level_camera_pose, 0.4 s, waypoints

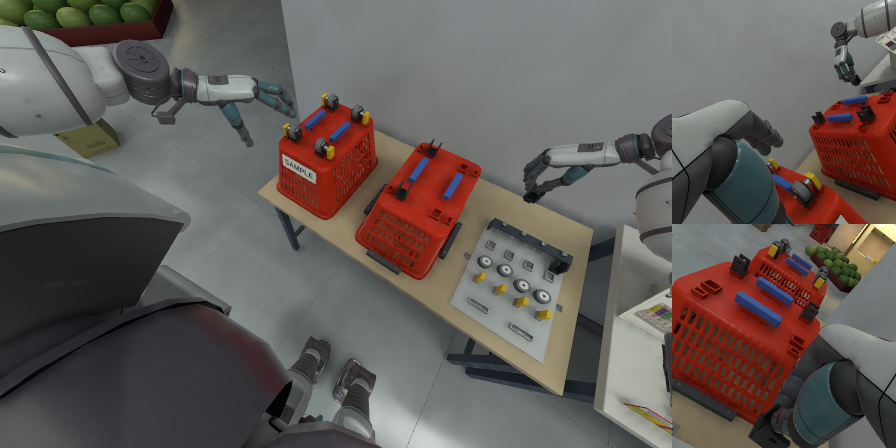R 584 520 418, -3 100 0, -81 -2 58, 0, tips 21 46 152, 27 66 154, 6 64 153. L -179 392 517, 40 91 14, -85 42 -32, 119, tips 21 14 152, 30 -130 154, 6 -130 154. Base. Camera 809, 0 87 49, 100 0 0
R646630355497600500419498558000t500500500i500500500m500500500 L455598379540591514415542468119t500500500i500500500m500500500 B500500500

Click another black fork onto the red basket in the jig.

R628618368496600501419496558000t503530488i502480491m501491496
